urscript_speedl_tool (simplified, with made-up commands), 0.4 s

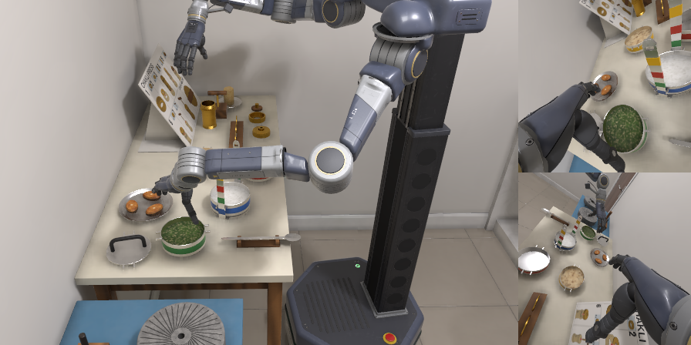R -205 562 1460, 0 100 -1, -29 0 -96, 96, tips 13 -27 114, 21 121 114, 4 122 116, -13 122 113, -28 116 93. L -209 760 966, -2 100 4, 58 4 -81, 96, tips 15 29 113, 21 -122 114, 4 -122 115, -13 -123 111, -28 -117 92. Base. Camera 883, 0 56 83, 100 1 0

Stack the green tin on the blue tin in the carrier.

right: speedl(in_tool([0.000, 0.000, 0.000, 0.00, 0.00, 0.00]), a=5)
right: rq_move(0)
right: set_thumb([0.000, 0.000, 0.000])
right: set_index([0.000, 0.000, 0.000])
right: set_middle([0.000, 0.000, 0.000])
right: set_ring([0.000, 0.000, 0.000])
right: set_little([0.000, 0.000, 0.000])
left: speedl(in_tool([-0.001, 0.005, 0.097, 0.00, 0.01, 0.03]), a=5)
left: rq_move(0)
left: set_thumb([0.000, 0.000, 0.000])
left: set_index([0.000, 0.000, 0.000])
left: set_middle([0.000, 0.000, 0.000])
left: set_ring([0.000, 0.000, 0.000])
left: set_little([0.000, 0.000, 0.000])
set_base([0.000, 0.000, 0.000])
